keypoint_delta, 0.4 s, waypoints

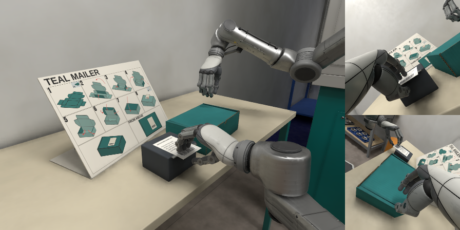R 160 232 866, 5 100 -4, -62 0 -78, 32, tips 15 27 134, 25 75 136, 7 74 136, -11 75 131. L 46 292 492, -52 70 48, 52 71 -48, 27, tips 15 -29 134, 25 -73 135, 7 -72 135, -12 -73 132. Base. Camera 372, 0 36 93, 100 1 0

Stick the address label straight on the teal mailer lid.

R500500501496500496502500503t500500500i500500500m500500500r500500500 L495500505500501501500501501t500500501i500500500m500500500r500501500 B500500500
